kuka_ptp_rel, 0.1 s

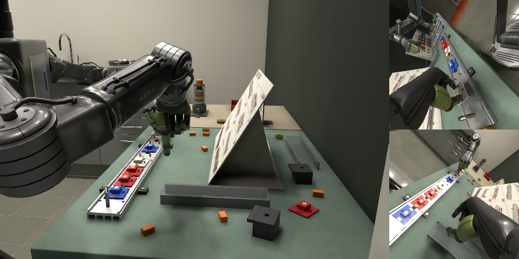R joints 66 64 -54 114 105 -76 -33, 398 -203 129, 0 -1 -100, 18 98 -1, 15, tips 15 25 124, 15 68 125, 7 43 74, -10 40 66, -21 39 60. L joints 55 67 -57 111 108 -65 -81, 423 214 58, 35 -12 -93, 31 95 -1, 7, tips 16 -31 124, 16 -62 125, 7 -45 62, -10 -43 56, -22 -42 51. Torso joints 377. Base. Camera 306 -889 368, 22 94 -28, 97 -22 0

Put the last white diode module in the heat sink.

R: GRIP(15.2)
L: PTP_REL {A1 -0.27, A2 0.01, A3 -0.16, A4 0.15, A5 -0.61, A6 0.57, A7 0.31}
L: GRIP(0.0)
